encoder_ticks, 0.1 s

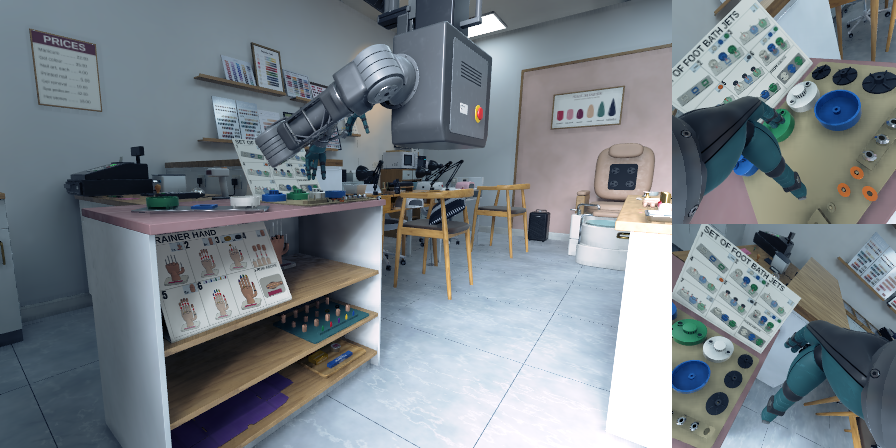R joints 64 60 -33 110 64 -97 34, 542 -334 1101, 0 0 -100, 100 0 0, 96, tips 15 -12 123, 21 106 124, 4 106 125, -13 107 122. L joints 60 16 -65 103 35 -87 50, 526 -54 901, -1 1 -100, -93 36 1, 96, tips 15 12 123, 24 -104 125, 6 -106 125, -10 -40 66. Torso joints 269. Base. Camera -437 950 916, 65 -75 -15, -76 -65 0
2776,2728,1678,3302,2778,942,2432,96,15,-12,123,21,106,124,4,106,125,-13,107,122,2730,2235,1305,3215,2442,1060,2613,96,15,12,123,24,-104,125,6,-106,125,-10,-40,66,269,0,0,2048

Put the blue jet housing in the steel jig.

2775,2729,1678,3302,2778,943,2432,96,15,-12,123,21,106,124,4,106,125,-13,107,122,2758,2154,1279,3126,2448,1101,2582,96,15,13,123,24,-107,124,6,-106,125,-10,-40,66,269,0,0,2048
